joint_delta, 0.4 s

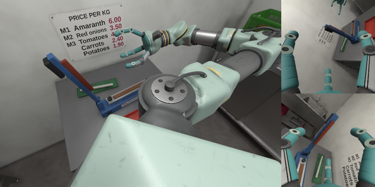R joints 89 135 -99 115 -25 65 143, 241 -477 403, 80 59 -14, 61 -76 24, 117, tips 0 -67 147, 57 33 147, -57 33 147. L joints 90 52 -94 106 -15 48 141, 458 45 444, -9 -99 -7, -91 11 -41, 142, tips 0 82 147, 71 -41 147, -71 -41 147. Torso joints 478. Base. Head -73 51. Camera 46 -74 689, 19 -60 -77, -95 -30 0

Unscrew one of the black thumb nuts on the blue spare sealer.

R433556512566387283497472t500511500i485491500m515491500 L504500500499500501504500 T496 B500500500
